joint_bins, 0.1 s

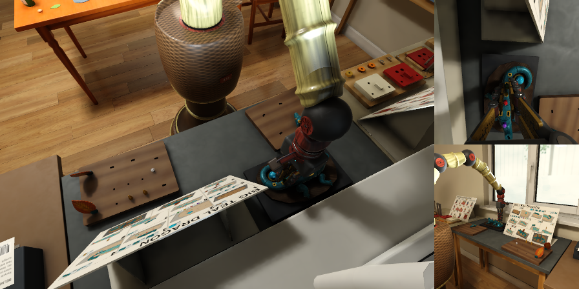R joints 12 36 28 67 0 48 -98, 708 -150 92, 0 0 -100, -100 7 0, 9. Torso joints 195. Camera 806 -441 694, -43 27 -86, 56 83 -2

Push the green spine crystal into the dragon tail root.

128 129 128 128 128 127 128 0 128
